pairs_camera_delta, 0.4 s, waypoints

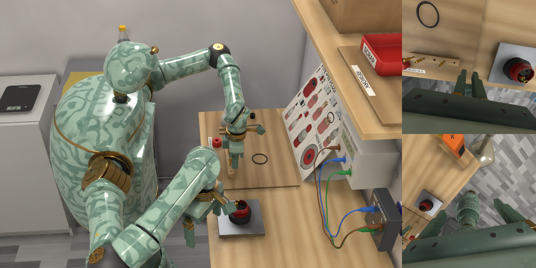R 8 230 1157, 2 78 63, -55 53 -64, 110. L 119 101 1624, 1 78 63, -3 63 -78, 14. Base. Camera 1216, -2 -78 -63

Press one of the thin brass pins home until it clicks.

R: position x=+0 y=+0 z=+0 rotation rx=+0.1 ry=+0.0 rz=+0.0 | L: position x=+3 y=+49 z=-73 rotation rx=-0.3 ry=-11.3 rz=-9.1 | base forward=+0 left=+0 turn_left=+0.0
